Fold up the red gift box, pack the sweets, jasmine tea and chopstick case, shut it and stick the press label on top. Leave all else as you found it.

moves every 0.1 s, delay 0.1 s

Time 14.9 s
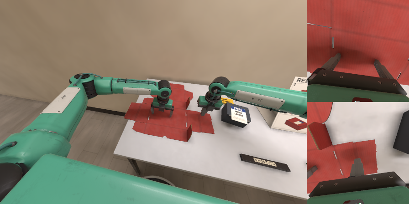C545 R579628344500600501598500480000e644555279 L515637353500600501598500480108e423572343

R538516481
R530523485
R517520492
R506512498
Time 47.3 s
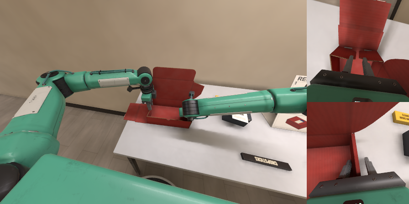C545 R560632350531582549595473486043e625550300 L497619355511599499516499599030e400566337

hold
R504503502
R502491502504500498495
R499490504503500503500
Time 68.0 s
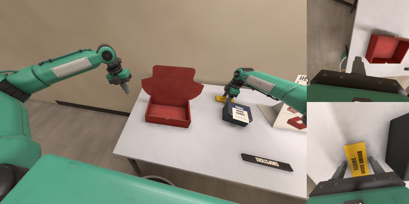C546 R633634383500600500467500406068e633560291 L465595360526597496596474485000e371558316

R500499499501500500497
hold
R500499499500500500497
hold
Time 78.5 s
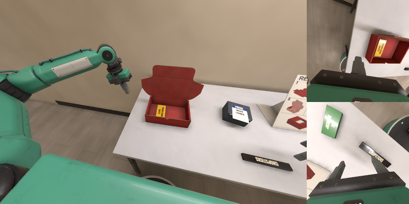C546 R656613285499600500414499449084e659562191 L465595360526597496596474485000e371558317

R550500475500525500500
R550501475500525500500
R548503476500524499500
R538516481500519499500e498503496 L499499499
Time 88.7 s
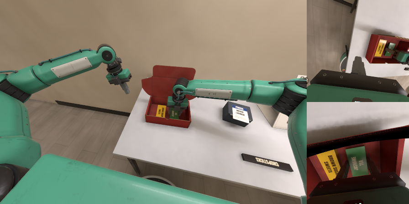C546 R535633349500600500599500483054e614555305 L465595360526597496595474485000e371558316

hold
hold
hold
hold
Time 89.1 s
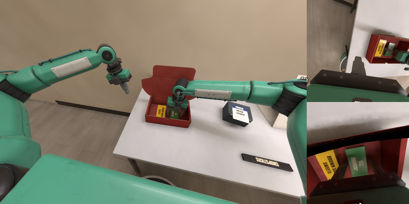C546 R535634349500600500599500483071e614555305 L465595360526597496595474485000e371558316

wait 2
R501478499
R501456499e502476497
R503444497500501500500e505469494
R508449493500503500500
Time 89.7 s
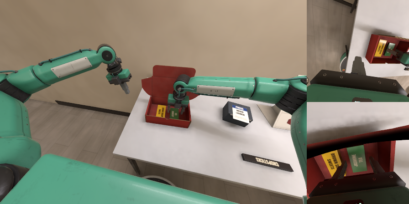C546 R536622349500600500599500483071e615547304 L465595360526597496595474485000e371558316

R522466484500510500500
R536484475500517500497
R544496469499521500500
R545500468499522500500
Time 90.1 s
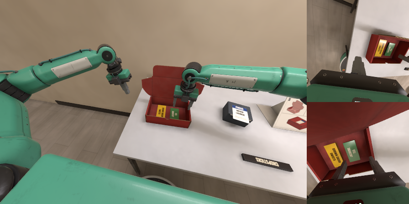C546 R546610342500600501594500466068e628542294 L465595360526597496595474485000e371558316

R544501467499522500500e537499463
R544501467500522500500e535499460
R544501468500521500500e534501457
R544501468499521500497e531504456
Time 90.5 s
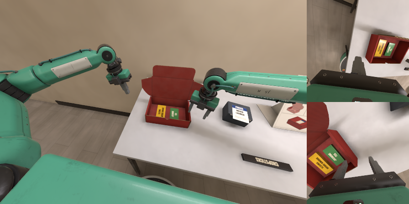C546 R564611329500600500579501439068e644542277 L465595360526597496595474485000e371558316

R545501469499522500500
R545501468500522499500
R544501468500522499500
R543500468499521500500
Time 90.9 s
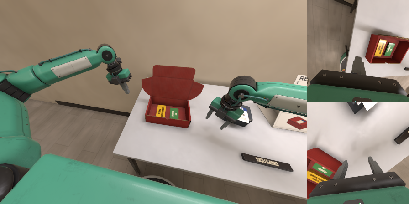C546 R580611318500600500559500420065e653544261 L465595360526597496595474485000e371558316

R544501469499521500500e519509443
R544501469500521499497
R543501468500522499500
R544501468500522500500
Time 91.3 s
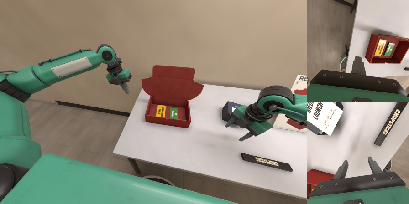C546 R601612304500600500528500404062e662550230 L465595360526597496595474485000e371558317

R544500468500521500500
R544500468499521499500
R543501469499522499500
R542505471500521500500
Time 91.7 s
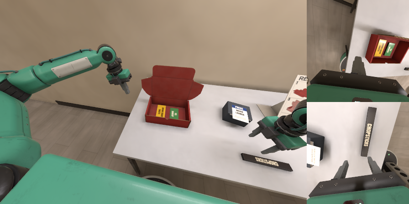C546 R617613292500600500501500400062e663556211 L465595360526597496595474485000e371558317

R533518476500516500500
R522529483500511499500
R510523492
R503509497500502500500
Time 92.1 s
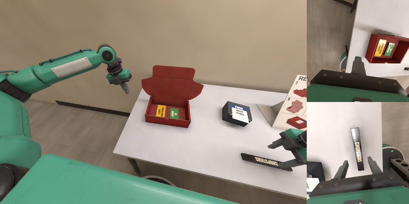C545 R631620283500600500477500403062e660561194 L465595360526597496596474485000e371558317

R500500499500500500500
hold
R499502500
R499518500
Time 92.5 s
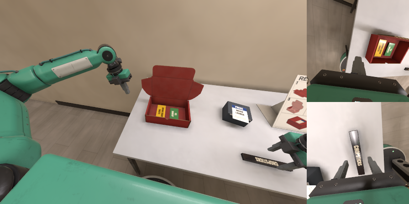C546 R632622282500600500476500403062e660561193 L465595360525597496596474485000e371558317

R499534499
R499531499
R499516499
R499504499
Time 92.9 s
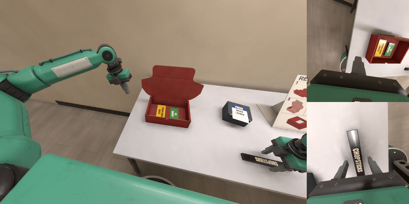C546 R632633281500600500476500403062e660561194 L465595360525597496596474485000e371558317

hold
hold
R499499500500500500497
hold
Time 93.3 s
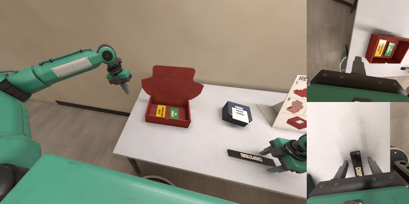C546 R632634281500600500476500403062e660561194 L465595360526597496596474485000e371558317

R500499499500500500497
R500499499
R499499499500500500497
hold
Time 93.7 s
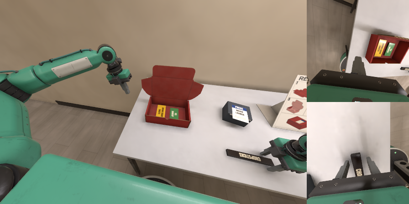C546 R632634282500600500476500403056e660561194 L465595360525597496596474485000e371558317

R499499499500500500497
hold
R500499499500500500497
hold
